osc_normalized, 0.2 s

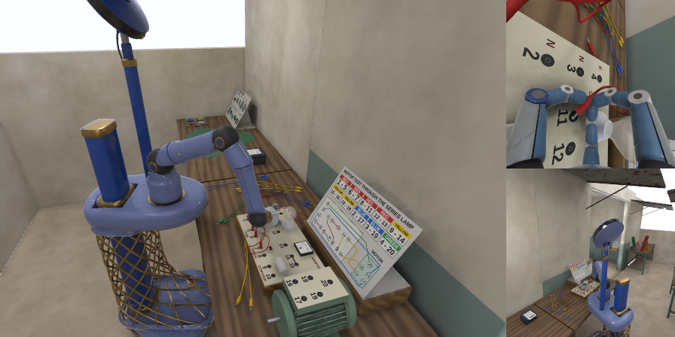R 542 24 76, 30 76 -57, 91 -5 41, 7, tips 0 -15 131, 8 6 129, -6 6 128. Base. Camera 472 -1036 909, -3 88 -48, 100 3 1

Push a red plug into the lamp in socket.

[0.020, 0.004, -0.027, 0.000, 0.000, 0.000, 1.00, 0.000, 0.000, 0.000, 0.000, 0.000, 0.000, 0.000, 0.000, 0.000, 0.000, 0.000, 0.000]
